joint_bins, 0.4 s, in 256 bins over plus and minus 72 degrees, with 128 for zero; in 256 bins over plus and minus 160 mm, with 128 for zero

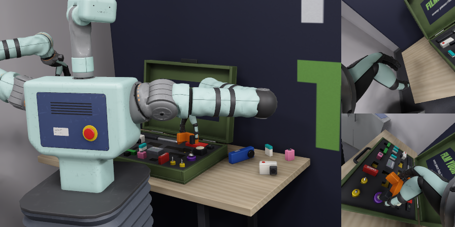R joints 43 78 -42 123 109 -64 13, 389 -206 136, -15 4 -99, 55 83 -4, 65, tips 13 1 105, 18 79 107, 4 78 105. L joints 76 104 -52 130 108 -81 76, 415 312 311, 0 0 -100, -100 0 0, 44, tips 13 -11 105, 18 -68 106, 3 -68 106. Torso joints 282. Base. Camera -1389 -787 780, 90 33 -29, 32 -94 -6

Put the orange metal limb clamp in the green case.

143 104 117 110 140 110 115 160 128 128 128 128 128 128 128 128 128 128 128 128 128 128 128 128 141 128 128 128 128 128 128 128 128 128 128 128 128 128
